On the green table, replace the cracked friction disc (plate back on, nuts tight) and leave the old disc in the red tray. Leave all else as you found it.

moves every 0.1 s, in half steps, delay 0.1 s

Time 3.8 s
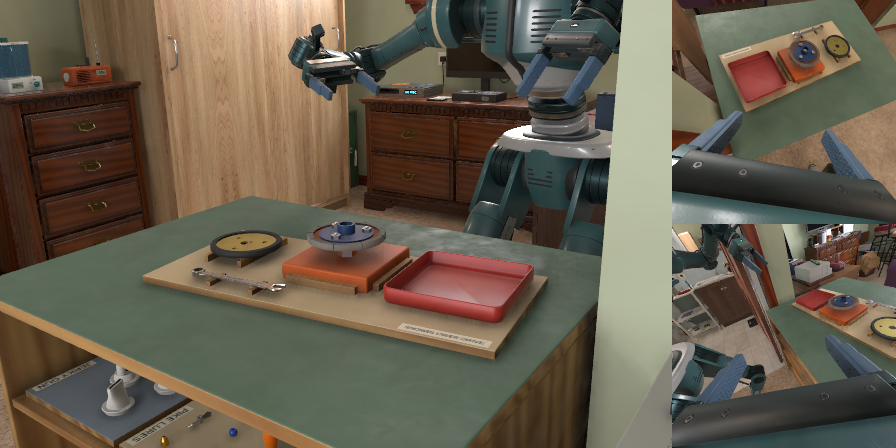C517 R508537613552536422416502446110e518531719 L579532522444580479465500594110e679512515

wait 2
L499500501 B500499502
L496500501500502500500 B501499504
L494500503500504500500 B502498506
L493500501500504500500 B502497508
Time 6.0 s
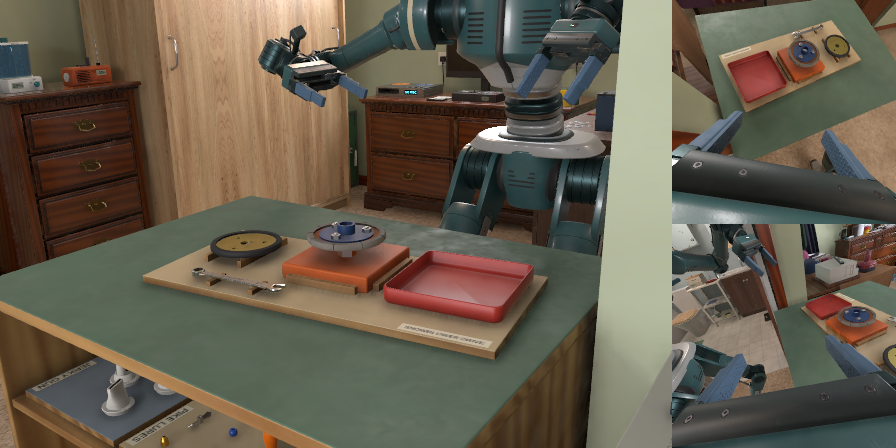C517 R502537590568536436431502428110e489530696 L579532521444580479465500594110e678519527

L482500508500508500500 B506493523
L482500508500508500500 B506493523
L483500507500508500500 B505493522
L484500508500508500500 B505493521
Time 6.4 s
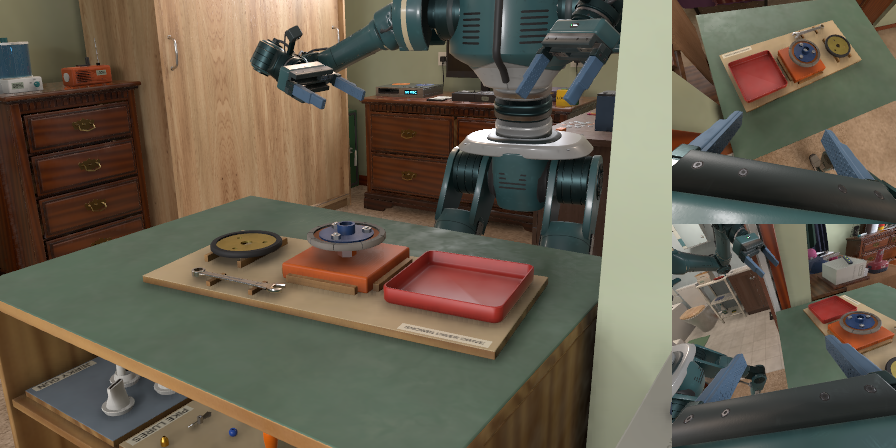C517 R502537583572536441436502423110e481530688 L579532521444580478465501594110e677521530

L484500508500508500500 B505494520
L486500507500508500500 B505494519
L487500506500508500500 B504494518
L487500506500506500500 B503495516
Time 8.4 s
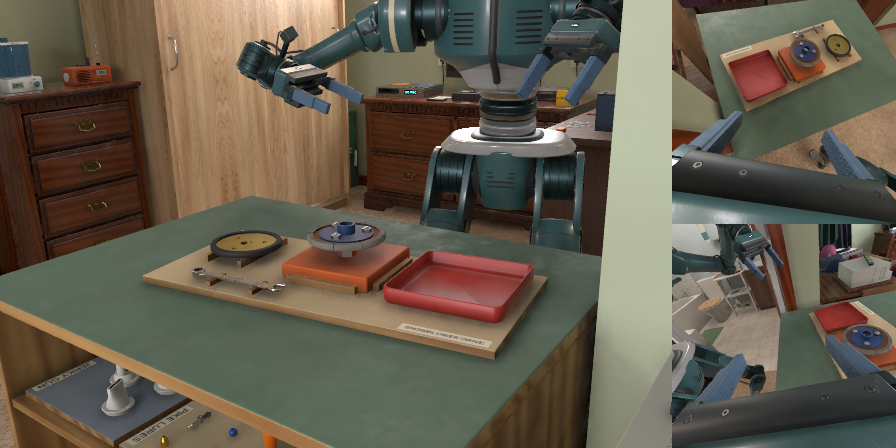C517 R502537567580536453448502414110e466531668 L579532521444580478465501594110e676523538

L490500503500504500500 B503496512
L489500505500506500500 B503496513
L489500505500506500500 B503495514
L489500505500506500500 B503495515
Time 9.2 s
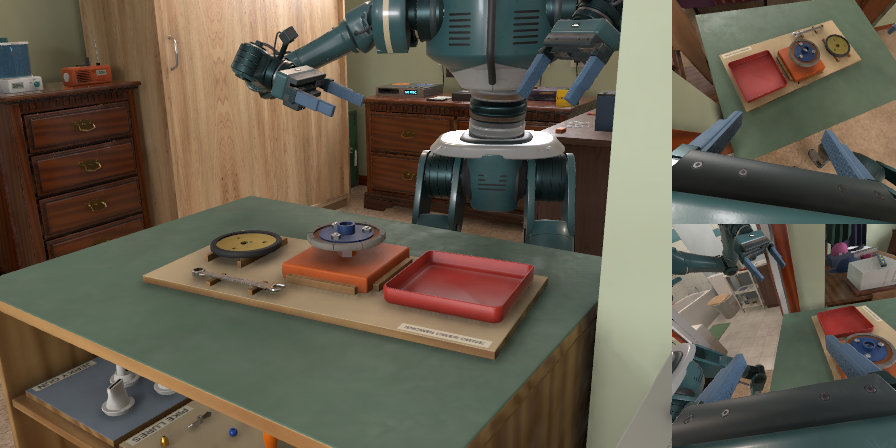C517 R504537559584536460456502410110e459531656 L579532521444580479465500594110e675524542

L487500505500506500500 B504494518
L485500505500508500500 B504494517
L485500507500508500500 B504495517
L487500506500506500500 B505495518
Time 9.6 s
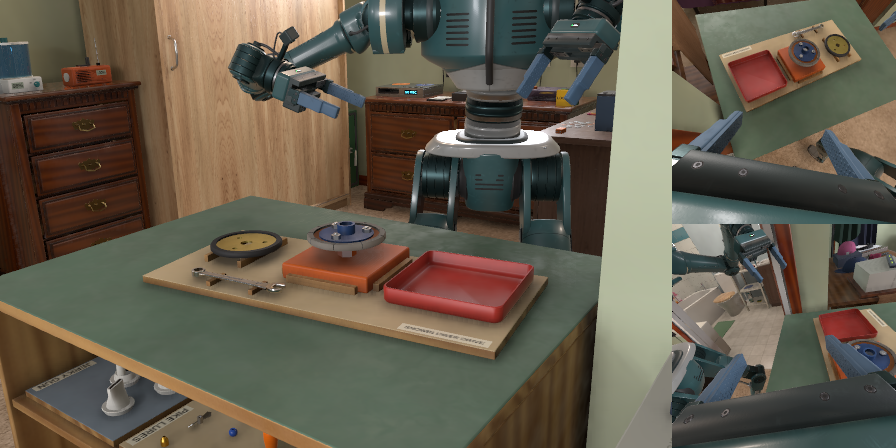C517 R505537554586536464461502408110e455531648 L579532521444580479465500594110e675524544

L487500506500506500500 B505495518
L486500504500506500500 B504494517
L487500506500506500500 B503494516
L489500506500506500500 B503495515
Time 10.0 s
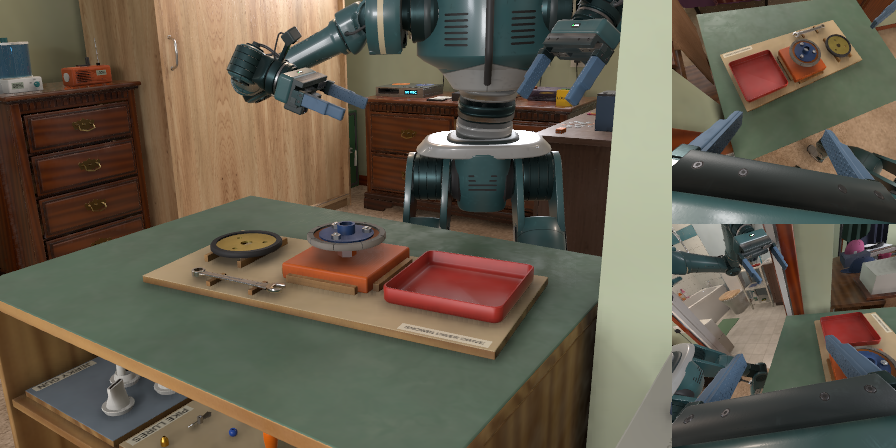C517 R506537548588536469466502406110e451531640 L579532521444580478465500593110e674525547

L489500505500506500500 B504496515
L490500503500506500500 B504496514
L490500505500506500500 B503496513
L490500505500506500500 B502496511
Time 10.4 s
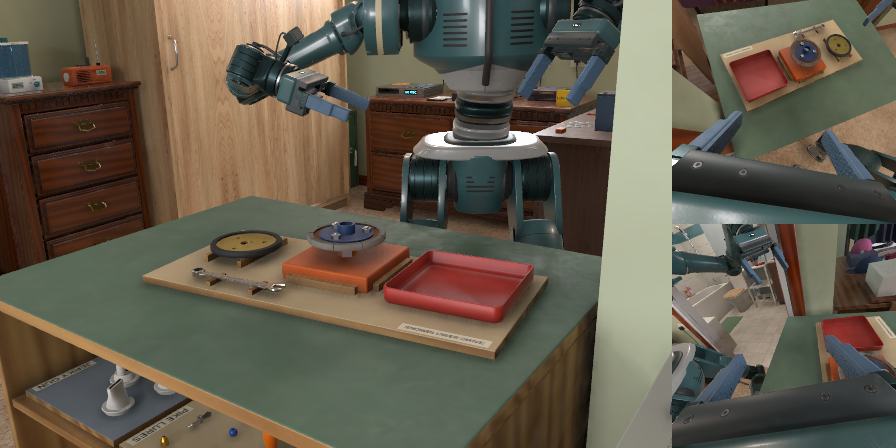C517 R508537544589536473470502405110e449530633 L580532521444580478465501594110e674525549

L492500505 B502496510
L492500503500502500500 B502497509
L494500502500504500500 B502498508
L496500502 B502498506
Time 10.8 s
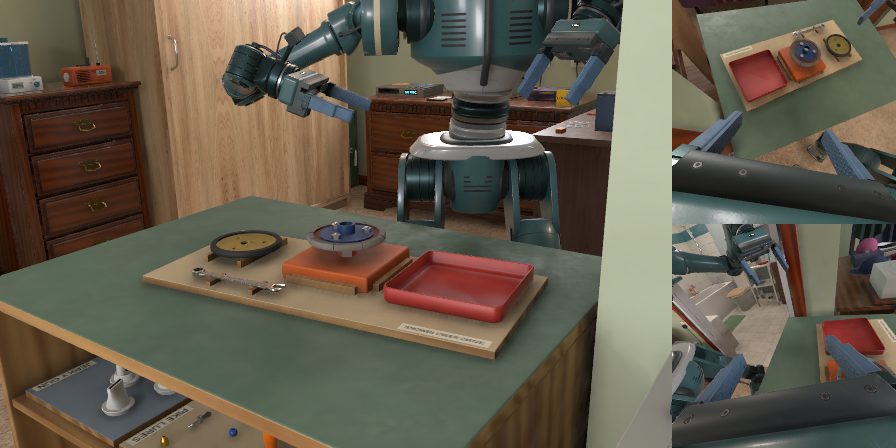C517 R509537541590536475473502404110e447531628 L579532521444580478465501594110e673525550

L496500502 B501498505
B501499503
B500500502
hold
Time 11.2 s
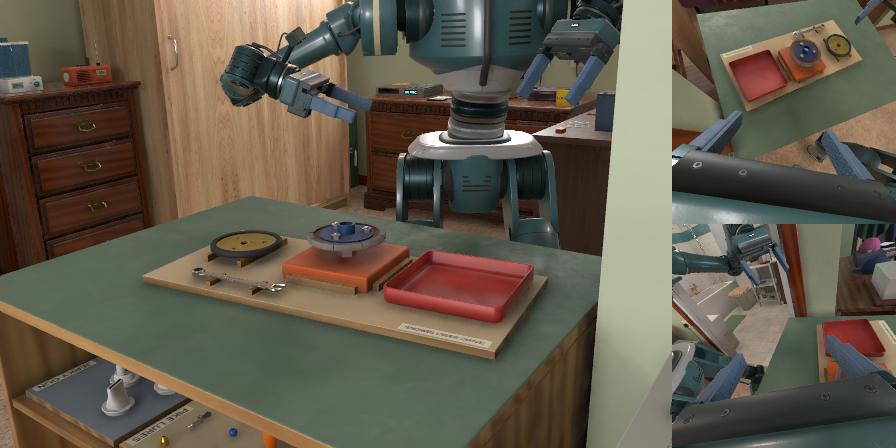C517 R509537540590536477474502403110e446531626 L579532521444580478464501593110e673525551

hold
hold
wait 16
E498500
E481501
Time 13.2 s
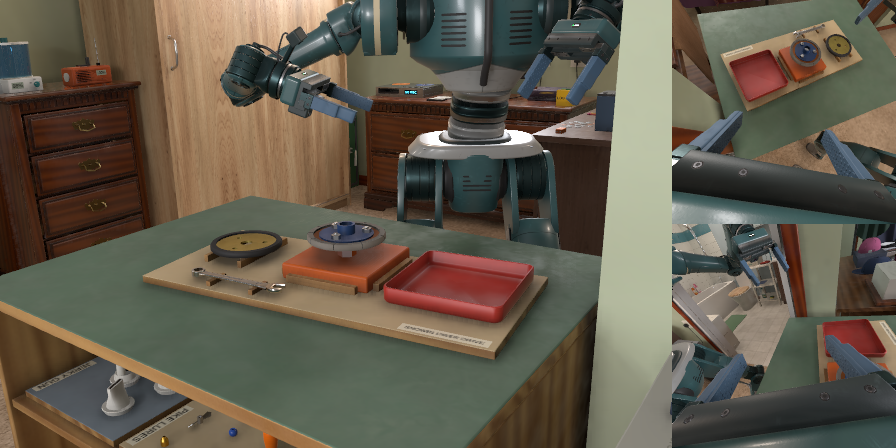C517 R509537540590536477474502403110e447531626 L580532521444580478464501593110e673525551

E452502
E421504
E404504
E408504
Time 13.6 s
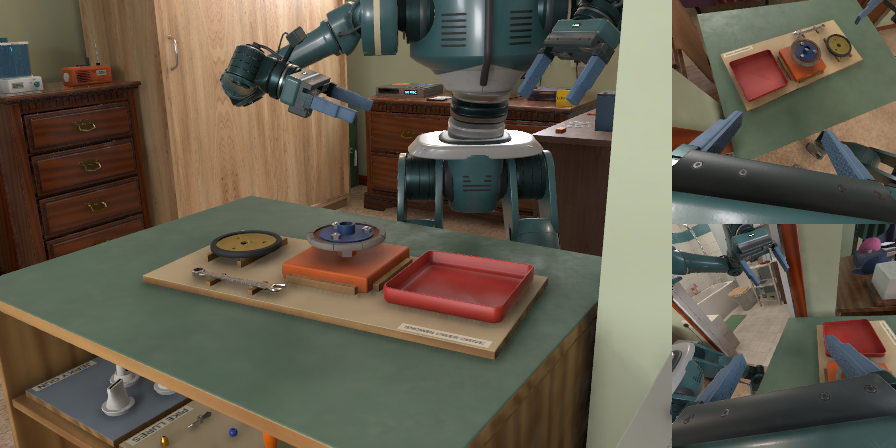C517 R509537540590536477474502403110e447531626 L580532521444580478464501593110e673525551

E434503
hold
hold
hold
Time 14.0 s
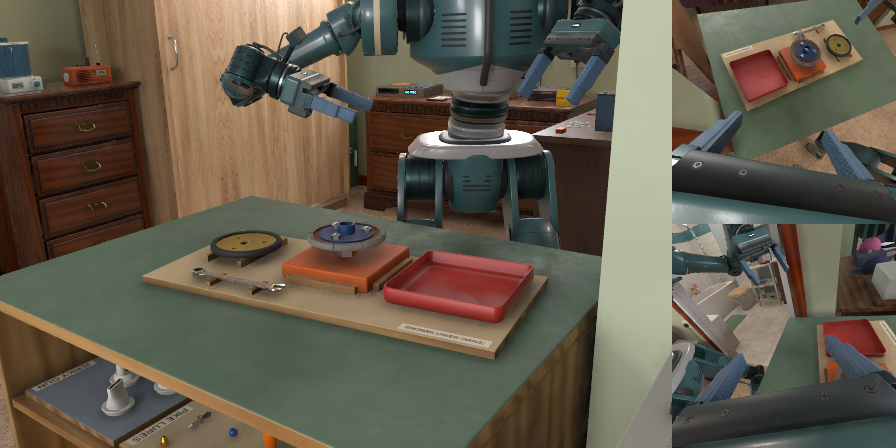C517 R509537540590536477474502403110e447531626 L580532521444580478464501593110e673525551

hold
hold
hold
R499504494507504503460
R496508486516508507460
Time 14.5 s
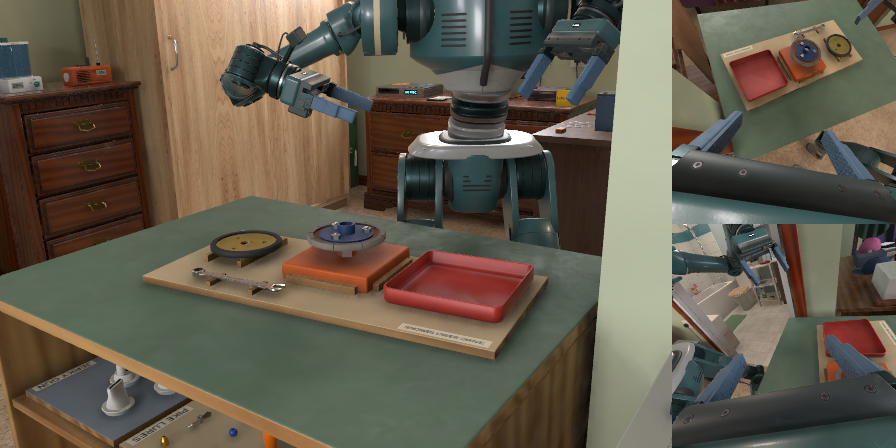C517 R509537540590536477474502403110e447531626 L580532521444580478464501593110e673525551

R495516475528514511460
R491522466539522514460
R488528456549530520460
R486532450555534523460
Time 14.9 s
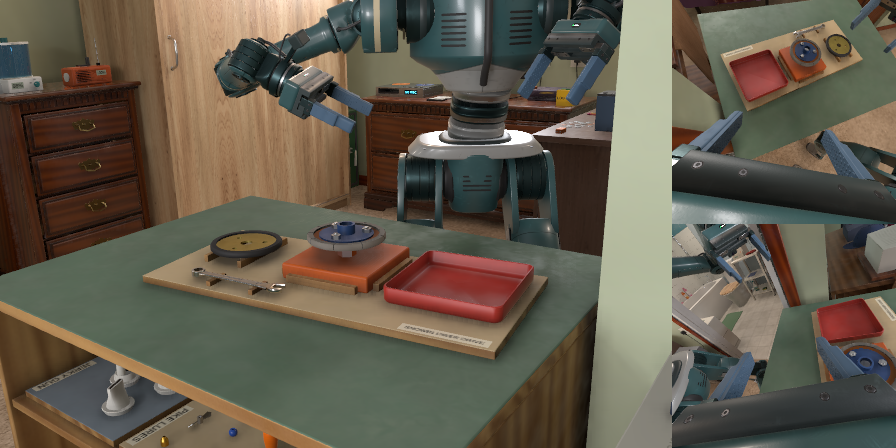C517 R508540535585547476464519409082e444524621 L580532521444580478464501593110e673525551

R485532448556538525460
R486532450555540526460
R484532449550544526465
R484532449547548528500
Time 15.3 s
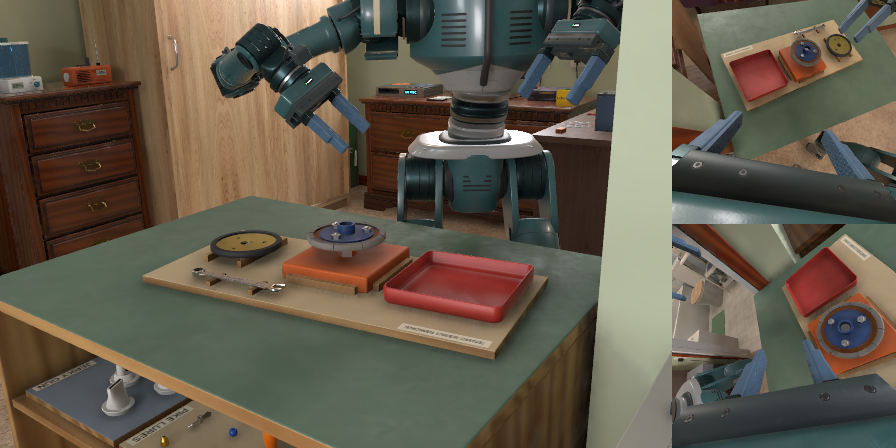C517 R505548524568571480436542435046e446524605 L580532521444580478464501593110e673525551

R484530449544552527500
R485530451542554528500
R485530451536556530500
R485528451533556532500
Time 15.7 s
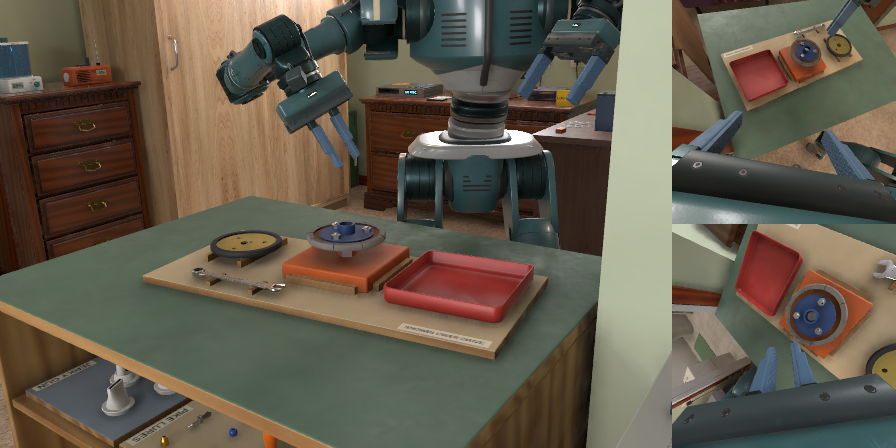C517 R502554513544589486411541479020e452525589 L580532521444580478464501593110e673525551

R483528452528558532500
R483530452524558532500
R486534457518554531500e550502443
R488536465515544526500
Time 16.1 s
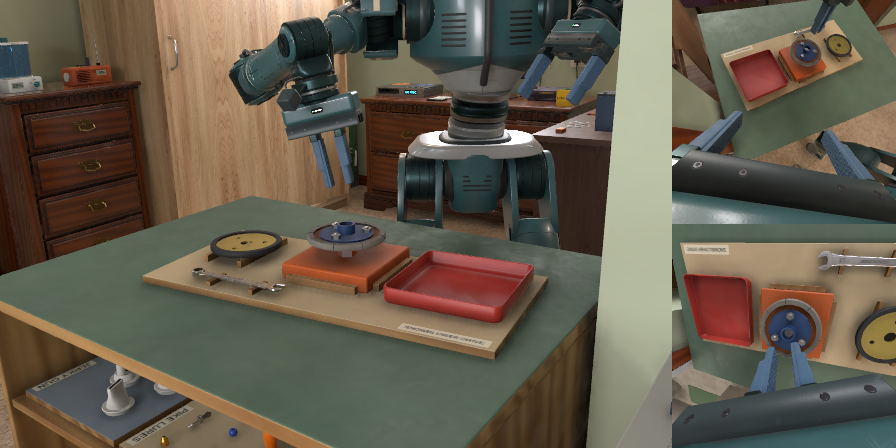C517 R498561502517598493405518526020e461524574 L580532521444580478464501593110e673525551

R491538477511532519500
R494536485507520512500
R499532494503510505500
R501522497
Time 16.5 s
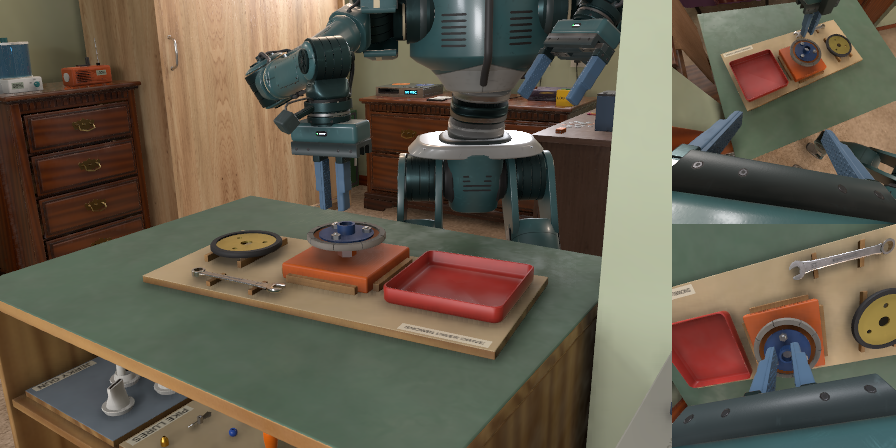C517 R496568497501600500414501550020e469525566 L580532521444580478464501593110e673525551

R500512500
hold
hold
hold
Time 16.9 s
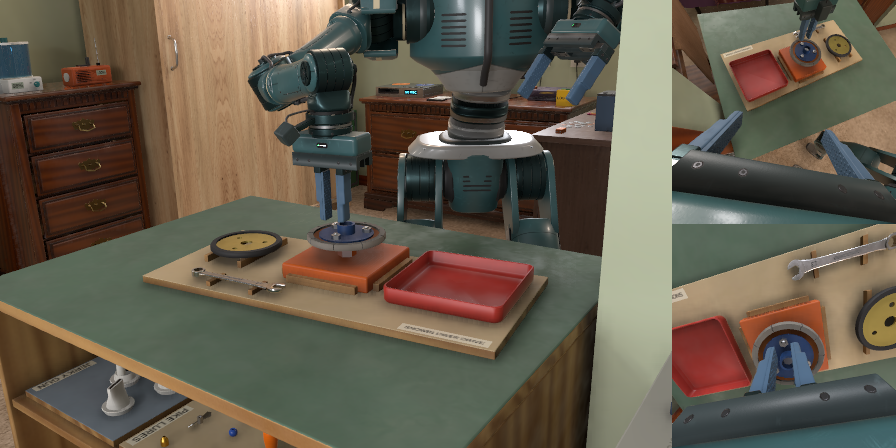C517 R496571496500600500414500552020e470526566 L580532521444580478464501593110e673525551

hold
R500520500500496500497
R499538498500494500500
R500538500
R502524499
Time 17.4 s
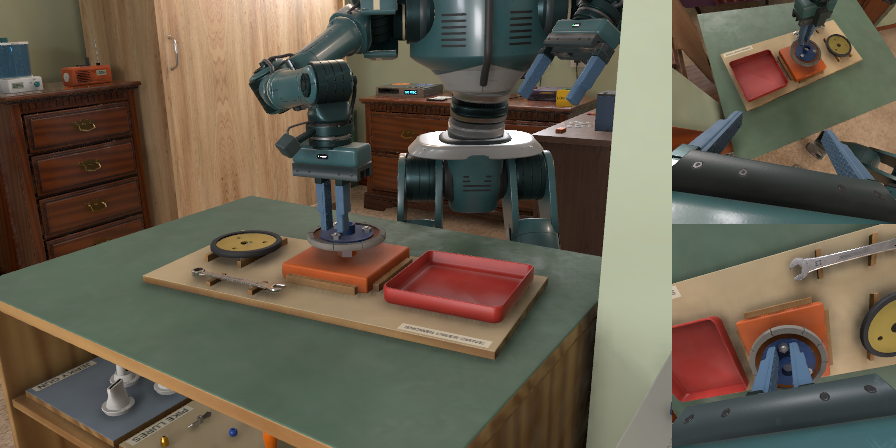C517 R496576496500600500413500549017e470527567 L580532521444580478464500593110e673525551

hold
R500502500
R500500500500500500490
hold
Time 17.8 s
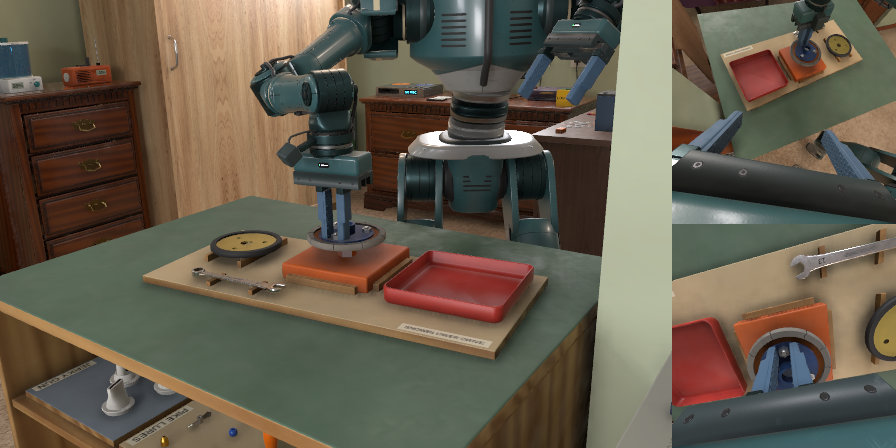C517 R496578496500600500413500549017e471528567 L580532521444580478464501593110e673525551

hold
hold
R500500500500492500500
R500500500498456501500
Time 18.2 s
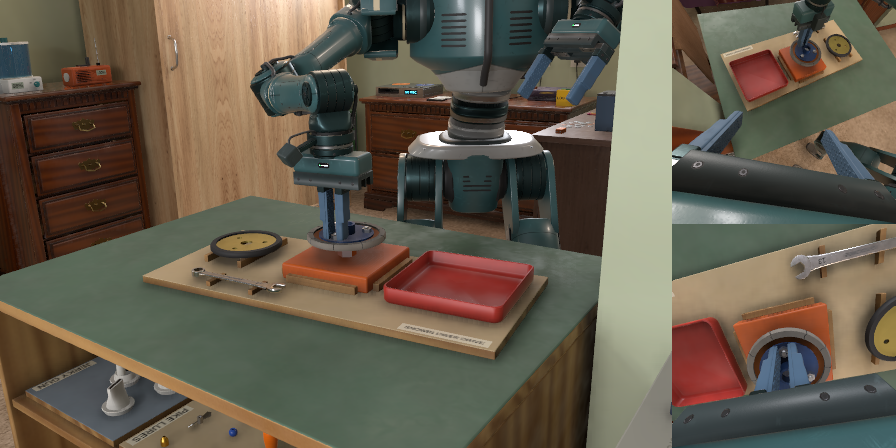C517 R496579496500600500413500549012e471528567 L580532521444580478464501593110e673525551

R500498500498414501500
R500498500500394500500
R500498500499392498500
R500498500499390498500
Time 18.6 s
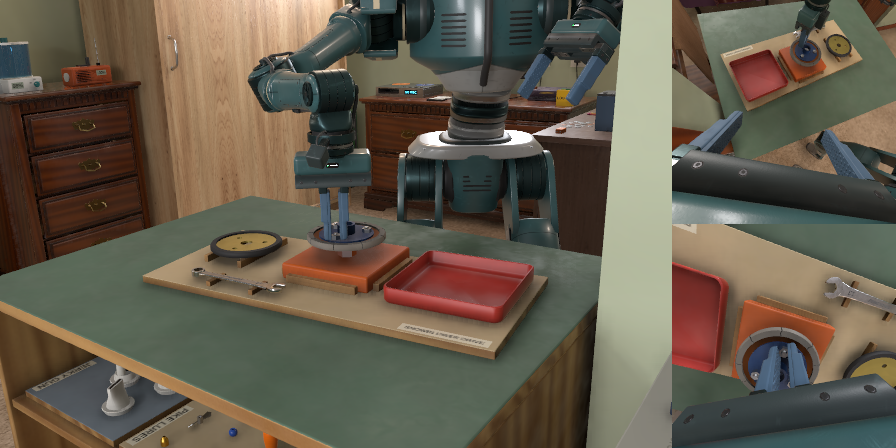C517 R496579496500600500401500489012e470526567 L580532521444580478464501593110e673525551

R500498500500390500500
R500498500498392501500
R500498500497390499500
R500498500499390498500
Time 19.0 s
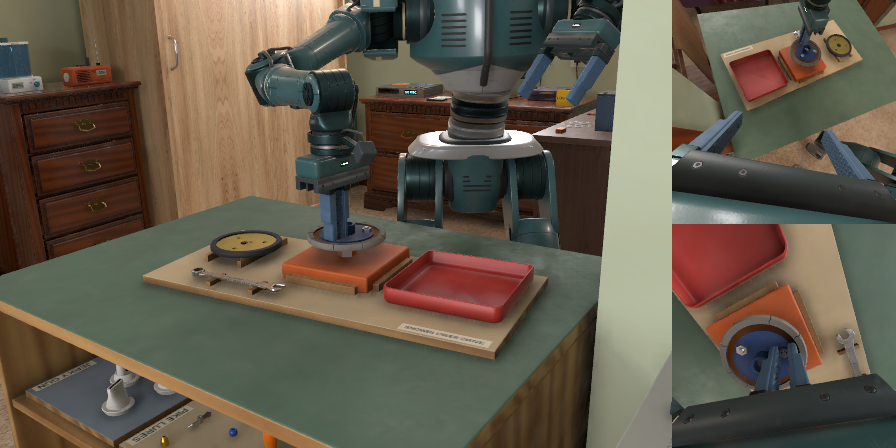C517 R496579496500600500440500420012e468524566 L580532521444580478464500593110e673525551

R500498500500392500500
R500498500500390500500
R500498500498390501500
R500498500498390501500
